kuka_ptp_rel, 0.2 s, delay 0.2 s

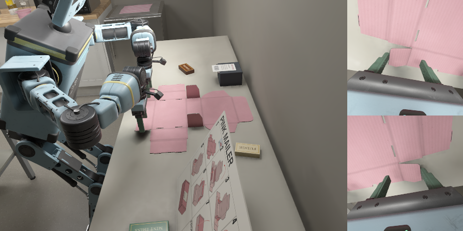R joints 114 55 -88 127 -93 89 -104, 405 -218 894, 0 2 -100, -6 -100 -2, 82. L joints 113 22 -88 112 86 -91 87, 418 39 892, 0 -1 -100, -4 -100 1, 83. Torso joints 386. Base. Camera 557 -1116 1537, -3 82 -57, 100 -3 -9

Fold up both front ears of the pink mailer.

R: PTP_REL {A1 -0.17, A2 2.43, A3 0.35, A4 0.67, A5 0.19, A6 0.11, A7 -1.76}
R: GRIP(79.5)
L: PTP_REL {A1 -0.11, A2 2.35, A3 0.27, A4 1.69, A5 -0.05, A6 -0.11, A7 -0.79}
L: GRIP(80.3)
